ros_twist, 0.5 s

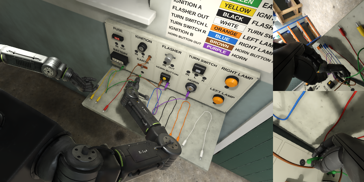R 595 -80 75, 98 18 4, -2 31 -95, 4, tips 13 30 104, 20 47 106, 5 46 105, -9 36 47, -18 35 43. L 417 63 160, 76 -51 -39, 63 72 29, 21, tips 13 -23 104, 19 -56 105, 5 -56 105, -8 -34 55, -18 -33 50. Base. Camera 82 -361 868, 47 27 -84, 49 -87 -1

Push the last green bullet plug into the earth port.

right_twist: {linear: {x: 0.020, y: 0.002, z: 0.000}, angular: {x: 0.00, y: 0.10, z: 0.02}}
right_gripper: {position: 0.000}
right_thumb: {thumb_x: 0.000, thumb_y: 0.000, thumb_z: 0.000}
right_index: {index_x: 0.000, index_y: 0.000, index_z: 0.000}
right_middle: {middle_x: 0.000, middle_y: 0.000, middle_z: 0.000}
right_ring: {ring_x: 0.000, ring_y: 0.000, ring_z: 0.000}
right_little: {little_x: 0.000, little_y: 0.000, little_z: 0.000}
left_twist: {linear: {x: 0.000, y: 0.000, z: 0.000}, angular: {x: 0.00, y: 0.00, z: 0.00}}
left_gripper: {position: 0.021}
left_thumb: {thumb_x: 0.000, thumb_y: 0.000, thumb_z: 0.000}
left_index: {index_x: 0.000, index_y: 0.000, index_z: 0.000}
left_middle: {middle_x: 0.000, middle_y: 0.000, middle_z: 0.000}
left_ring: {ring_x: 0.000, ring_y: 0.000, ring_z: 0.000}
left_little: {little_x: 0.000, little_y: 0.000, little_z: 0.000}
cmd_vel: {linear: {x: 0.000, y: 0.000}, angular: {z: 0.000}}
